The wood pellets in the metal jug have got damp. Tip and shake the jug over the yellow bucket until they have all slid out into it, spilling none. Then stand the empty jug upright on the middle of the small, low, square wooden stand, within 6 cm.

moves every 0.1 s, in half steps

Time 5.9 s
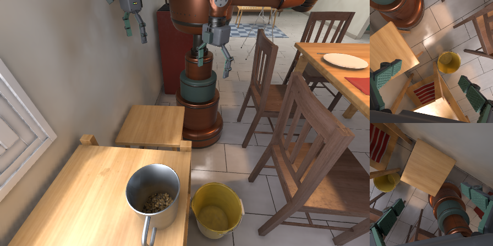C542 R443570479500600500437500578138e425536561 L531590430500600500563500423138e618523455

hold
R499500469491500501500e485478495 L496502493497504499500
R496500421477500501500e468450488 L490506480494508499500
R493498383465500501500e476446478 L478512459486518497500
R494494370461500499500e497464473 L465518435479526497500
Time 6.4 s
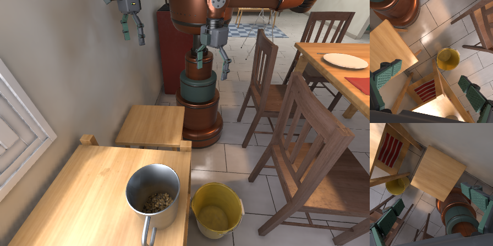C542 R443570465499599487437510577138e422530558 L529591426501600495558495418138e615524454

R496490373461500499500 L452526412471536493500
R497486382462500501500 L443532394466544489500
R494482392465500501500 L437536386462548482500
R495482398467500500500 L434536381463550476500
R495480405469500501500 L434534381464548471500
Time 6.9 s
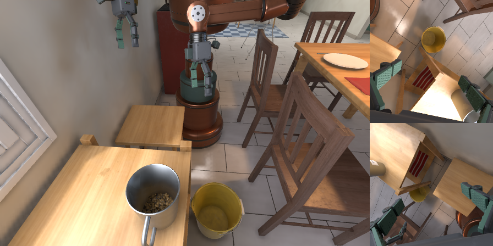C542 R442567440500593462437529572138e427526551 L516599401508595469524468408138e599528446

R497480411472500501500 L435532382466548467500
R495480420474500500500 L436534384469544463500
R497482426477500501500 L439534385471544459500
R497484433479500501500 L442528392473542458500
R497484437481500500500 L445522402477544458500
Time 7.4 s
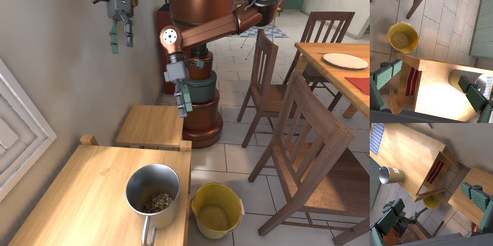C542 R441564422499585448437540566138e432523545 L502606375520581445480449416138e573532440

R497484445482500502500 L453512416481548460500
R499486448484500501500 L460506428486550461500
R498486453487500502500 L465500439489554462500
R498488456488500500500 L468498444490554463500
R496490462490500499500 L469498446492556462500
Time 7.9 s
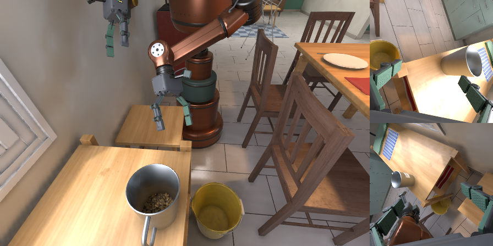C542 R440561411499579439436546562138e437520540 L494608360519569430435455438138e558531438

R499494465491500501500 L471496448492554462500
R499494469493500500500 L469496449492554462500
R499496472494500502500 L471496448490554463500
R498496475 L471496448489552462500
R499496477496500501500 L469496446488552460500
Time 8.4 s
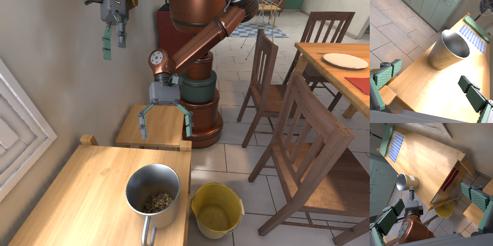C542 R440560404499577436436549559138e442517536 L487607347508560420406478474138e553528437

R499496479 L469500446488548463500
R499498484 L473506441488542467500
R498498487 L478514440491532475500
R500500488 L484520443494524483500
R498502489 L490522452496514491500
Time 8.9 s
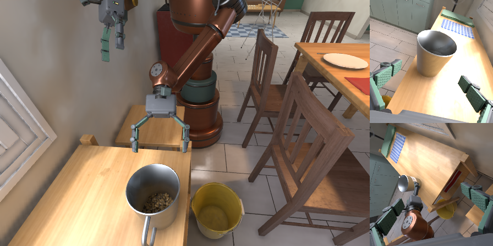C542 R440560401499576435436550559138e446513533 L482609335499553415400498501138e543530439

R499498491 L496520464
R498498494 L499512479
L501504490498500501500
hold
hold
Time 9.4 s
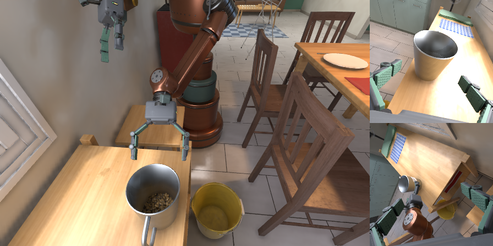C542 R440560399499576435436550559138e448511531 L482612330497552415400500504138e535534444

hold
hold
R501502502
R501504502 Le506496491
R501508502
R498512501e501522502 Le516498485
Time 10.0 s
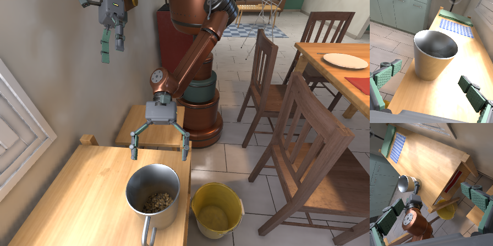C542 R440561399499576435436550559138e448512531 L482612330497552415400500504138e536534443

R498516501e504526502
R500520500e504534499 L499498503e523502480
R500522500e503534501 Le523502480
R500526500e503536501 Le523504480
R498530501e501540502 Le523506480
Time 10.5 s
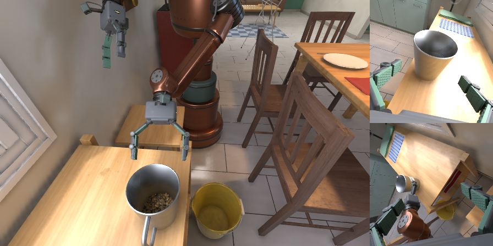C542 R440566399499576435436550559138e449519531 L482612330497552415400500503138e541534439

R500532500e503544501 Le525506479
R500536500e501548502 L500498500e525508479
R501540502e500552500 Le525510479
R501542502e500554500 L500496500e525510479
R500544500e500558500 Le525512479
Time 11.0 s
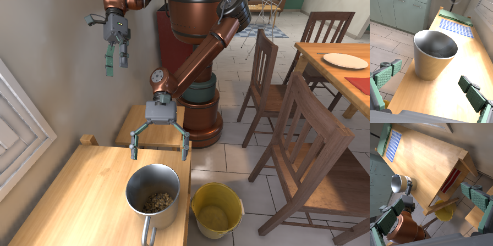C542 R440575399499576435436550559138e449530531 L482611330497552415400500504138e547536434

R500546500e500560500 Le525514479
R500550500e498562501 Le523516480
R500550500e498564501 Le521516481
R501552502e497566499 Le521516481
R501552502e497568499 Le520516482
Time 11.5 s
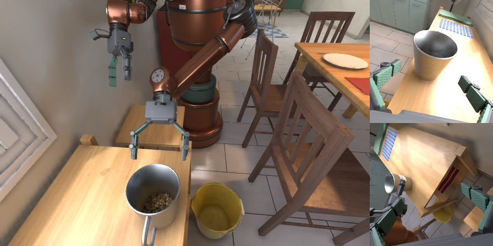C542 R440587399499576435436550559138e449544531 L482611330497552415400500504138e552540429

R500554500e497568499 Le520518482
R498554501e497570499 L500498500e518518484
R498556501e497570499 Le518520484
R498556501e497572499 Le516520485
R500556500e497572499 Le516520485
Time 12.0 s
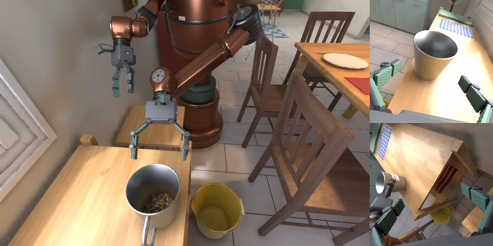C542 R440600399499576435436550559138e448559530 L482611330497552415400500504138e557544425

R500554500e497572499 Le515520486
R500554500e494572499 Le515520486
R498552501e494572499 Le513522487
R501552502e494572499 L500498500e513522487
R501550502e496572498 Le511522488
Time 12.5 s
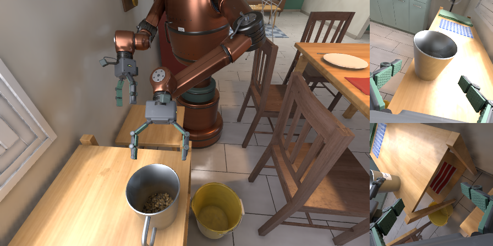C542 R440612399499576435436550559138e447575530 L482611330497552415400500504138e560549422

R501548502e496570498 Le512522490
R500546500e498568497 Le511522491
R498544501e498564497 Le511522491
R500542500e498560497 Le509520492
R500538500e499554498 L500500500e507518493
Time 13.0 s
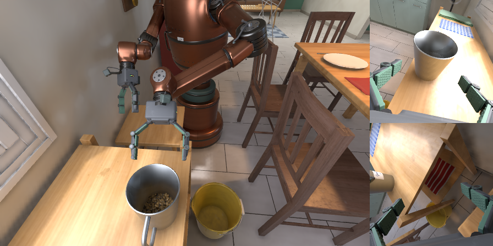C542 R440622399499576435436550559138e446590529 L482611330497552415400500504138e563553420

R501534502e501550497 Le506516494
R501532502e501546497 Le506514494
R500528500e503542498 Le504514495
R500526500e503538498 Le504512495
R500522500e503532498
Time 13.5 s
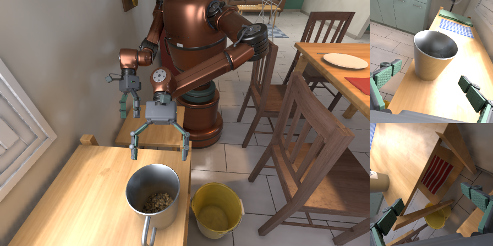C542 R440629399499576435436550559138e447601528 L482611330497552415400500504138e564557418

R501518502e503528498 L499502503
R498514501e504522499
R501510502e506518498
R500508500e508512502 L500500500
R501504502
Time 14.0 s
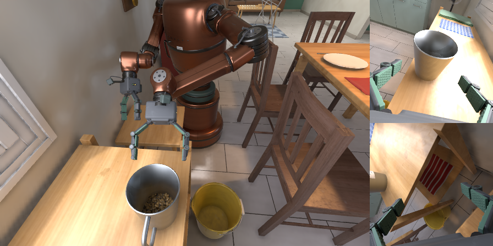C542 R440632399499576435436550559138e448605528 L482612330497552415400500504138e565558418

hold
R501500502
hold
hold
L500504493
L498510482
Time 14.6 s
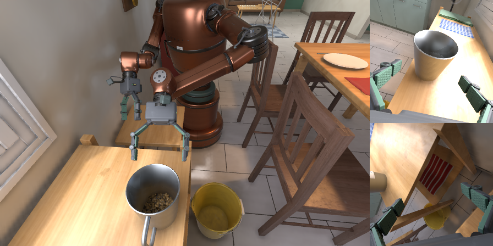C542 R440632399499576435436550559138e448605528 L482612329497552415400500504138e565558418

L497518466
L498526453
L499532443
L498536439
L497536437
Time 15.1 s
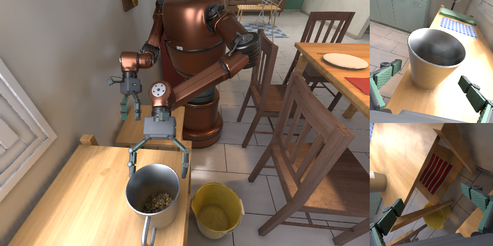C542 R440632399499576435436550559138e448606528 L481619317497552415400500503138e559563417

L497536440
L497532447
L498526456
L498518468
L499512477
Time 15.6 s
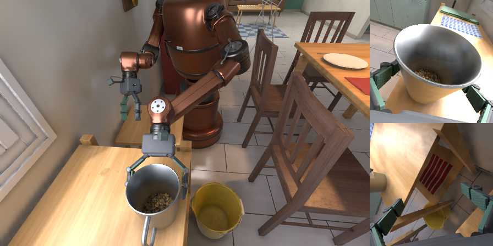C542 R440632399499576435436550559138e448606528 L481625306497552415400500503138e551570417

L500506488
hold
hold
hold
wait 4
L501496502500500500464
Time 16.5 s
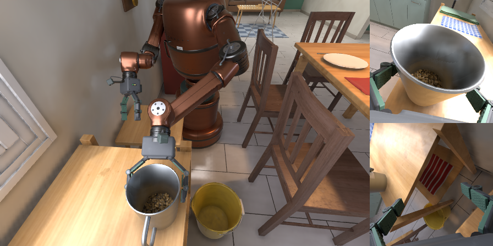C542 R440632399499576435436550559138e448606528 L481626305497552415400500504138e549571417

hold
hold
L498498501
hold
hold
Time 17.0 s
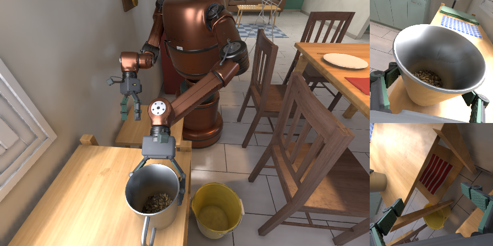C542 R440632399499576435436550559138e448606528 L481626306497552415400500504119e549571417

hold
hold
L500496500
L500490500
L507476503
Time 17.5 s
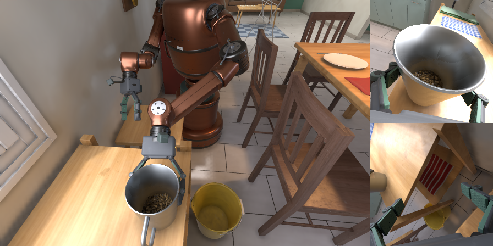C542 R440632399499576435436550559138e448606528 L481626305497552415400500504118e550570417

L515458505
L527444509
L537442512
L539450513
L537462512
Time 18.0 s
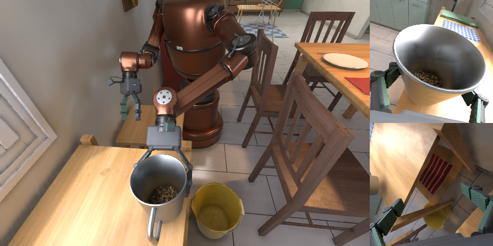C542 R440632399499576435436550559138e448605528 L487616307497552415400500504118e558564417

L524474508
L513486506
hold
hold
hold
hold
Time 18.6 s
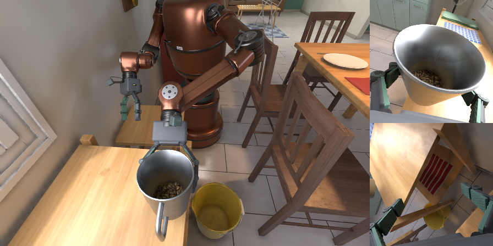C542 R440632399499576435436550559138e448606528 L490613308497552415400500504118e561561417

hold
L512496507501500497500
L526496514498500494500
L551498524498502489500
L572500534497504485500
L594506541499504479500
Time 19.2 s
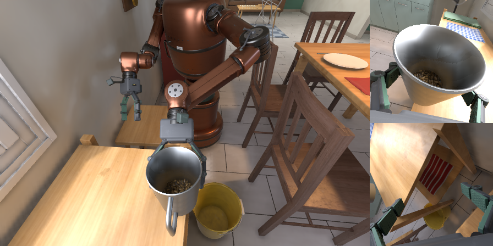C542 R440632399499576435436550559138e448606528 L497613311499552414400506505118e568558419

L607514547497504478500
L611528549497506478500
L612542547496506479500
L608556544495508477500
L604566542493508478500
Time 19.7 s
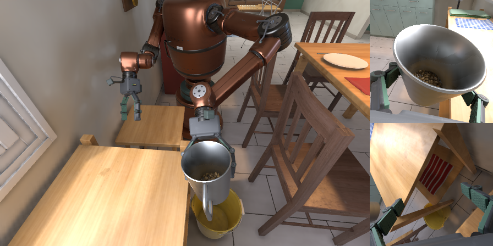C542 R440632399499576435436550559138e448605528 L521621322503549413403522509118e585551425

L601570541493508478500
L599572543493508478500
L594576541493510478500
L589582542494512476500e521508510
L581588540494516473500e509518503
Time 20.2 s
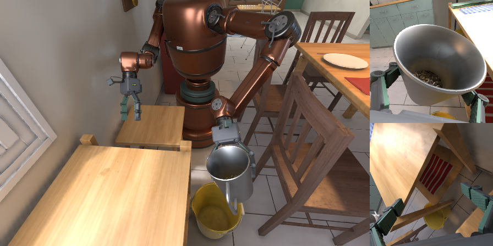C542 R440632399499576435436550559138e448606528 L543638331504543410409539514118e593550429

L575594542496518469500e506530501
L568598542498518468500
L566602543498518468500
L563602542497520466500
L562602543497520466500
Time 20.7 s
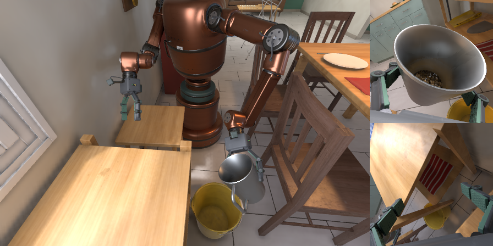C542 R440632399499576435436550559138e448605528 L559661340501540408425561526118e595560429

L557592539496518469500
L549580535497514473500
L537558524497510481500
L524538518498508487500
L514518510
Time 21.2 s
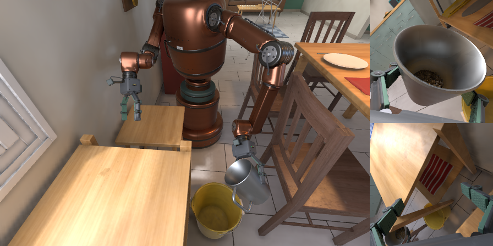C542 R440632399499576435436550559138e448605528 L569679347498538407441574532118e595573430

hold
hold
hold
L498496501499500498500
hold
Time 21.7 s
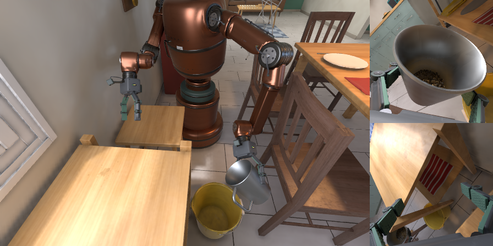C542 R440632399499576435436550559138e448605528 L570680347498538407442575532118e595573430

hold
hold
hold
hold
hold
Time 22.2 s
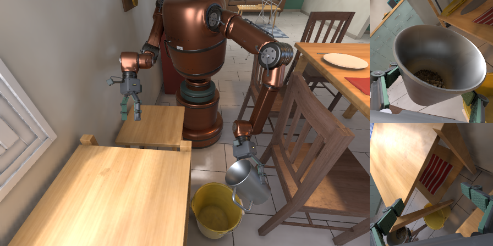C542 R440632399499576435436550559138e448605528 L570680347498538407443575532118e595573430

hold
L500498500498502497500
L502502499496504491500
L502510496495506482500
L501518494494508476500
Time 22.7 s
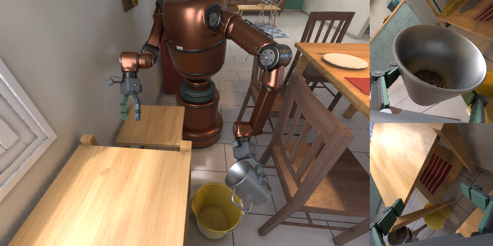C542 R440632399499576435436550559138e448605528 L570681347498536407449580532118e594575430

L502524492494510468500
L502528492492512462500
L505530492492514458500
L503530493492514458500
L502530492490512459500
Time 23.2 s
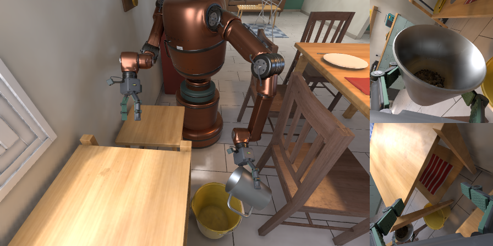C542 R440632399499576435436550559138e448605528 L571689344498531405479593530118e590585431

L500530493492512458500
L494530494492510458500e468548502
L491530497492510458500
L484530501492510458500
L483532504492510458500
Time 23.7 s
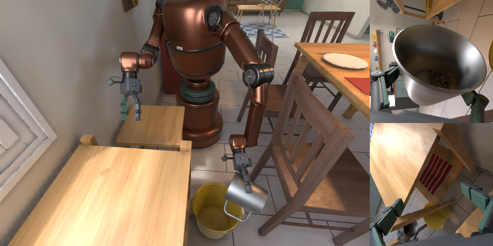C542 R440632399499576435436550559138e448606528 L569697343499525403514596524118e583596432

L479530504492508458500
L478530503492508458500
L476528504492508458500
L479526504492508458500
L478522507490508456500
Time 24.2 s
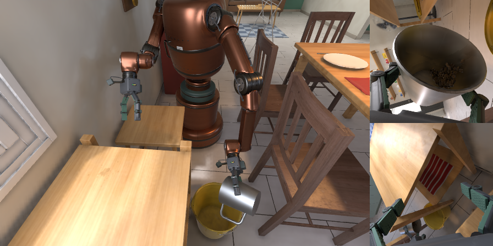C542 R440632399499576435436550559138e448606528 L564704344500518402546587516118e576608436

L477516508490506456500
L474510508493506457500
L472504509493504457500
L472498509492504458500
L472500511492504458500
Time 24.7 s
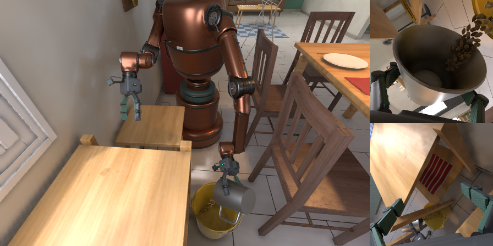C542 R440632399499576435436550559138e448605528 L558706345501512401574567509118e570615439

L474498508492504462500
L477498505494502466500
L484498505495502474500
L491490501496502483500
L507448486497502492500
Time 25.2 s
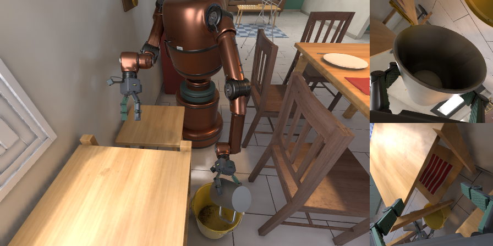C542 R440632399499576435436550559138e448606528 L554706346501508400587549505118e566618440

L519416474
L508462487e509460473
L487540516
L478572529
L489534517
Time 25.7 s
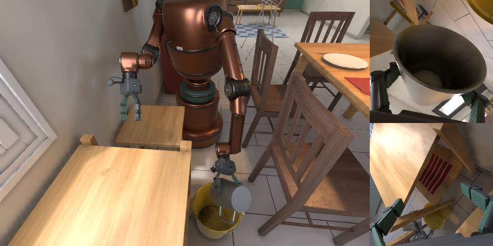C542 R440633399499576435436550559138e448606528 L554706346501508400587549504118e566617439

L511456488500498500500
L520416472
L508464487
L489542517
L481572529
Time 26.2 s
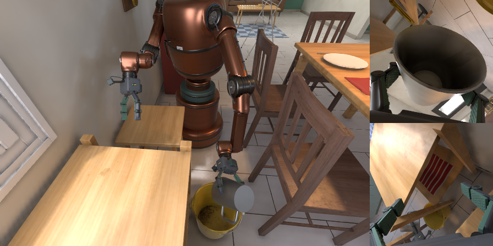C542 R440632399499576435436550559138e448606528 L555703345501508400587549505118e568612436

L488534515
L510458486
L519416474
L508464487
L489542517
